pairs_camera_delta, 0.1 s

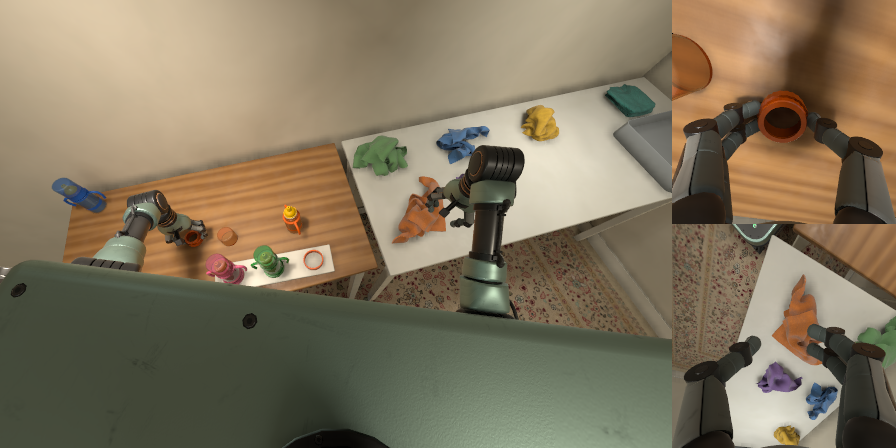R 295 -26 704, -1 36 93, -69 -68 25, 51, tips 0 -35 145, 12 33 146, -12 34 146. L -504 48 907, 0 42 91, -89 41 -19, 48, tips 0 32 145, 12 -33 146, -12 -32 146. Base. Camera 874, 0 -42 -91

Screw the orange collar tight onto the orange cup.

R: position x=+0 y=+0 z=+0 grip=+1 thumb thumb_x=+0 thumb_y=+0 thumb_z=+0 index index_x=+0 index_y=+0 index_z=+0 middle middle_x=+0 middle_y=+0 middle_z=+0 | L: position x=+7 y=-10 z=-12 rotation rx=+0.4 ry=-5.0 rz=-10.9 grip=-15 thumb thumb_x=+0 thumb_y=-22 thumb_z=-6 index index_x=+0 index_y=+17 index_z=-4 middle middle_x=+0 middle_y=+18 middle_z=-4 | base forward=+0 left=+0 turn_left=+0.0
